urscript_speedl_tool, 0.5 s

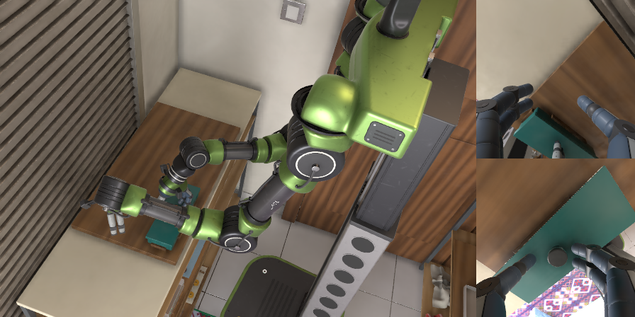R -75 1238 857, 2 100 0, 84 -1 54, 50, tips 0 -36 146, 12 30 146, -12 30 146. L -240 1196 771, 0 100 0, -33 0 94, 62, tips 0 40 145, 12 -39 146, -12 -39 147. Base. Camera 2162, 8 75 66, 99 -11 0

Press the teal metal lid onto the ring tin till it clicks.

speedl(in_tool([-0.028, 0.024, -0.122, 0.00, 0.00, 0.00]), a=5) # right
rq_move(165) # right
set_thumb([0.000, 0.004, 0.000]) # right
set_index([0.000, 0.000, 0.000]) # right
set_middle([0.000, 0.000, 0.000]) # right
speedl(in_tool([0.000, 0.000, 0.000, 0.00, 0.00, 0.00]), a=5) # left
rq_move(131) # left
set_thumb([0.000, 0.000, 0.000]) # left
set_index([0.000, 0.000, 0.000]) # left
set_middle([0.000, 0.000, 0.000]) # left
set_base([0.000, 0.000, 0.000])
